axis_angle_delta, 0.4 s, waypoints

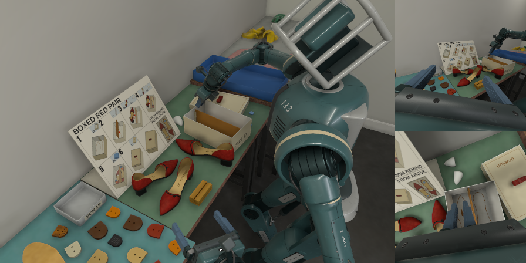R 458 -263 164, 42 -19 -89, -40 -92 1, 14. L 305 381 264, 68 -73 -7, -72 -65 -24, 110. Base. Camera 182 799 924, 20 -74 -64, -97 -24 -3

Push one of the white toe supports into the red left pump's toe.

right position: 0.0 0.0 0.0; rotation: 0.64 -0.76 0.06 0.1
left position: 0.0 0.0 0.0; rotation: -0.03 -0.62 -0.79 0.1
base: 4.4 0.2 0.0
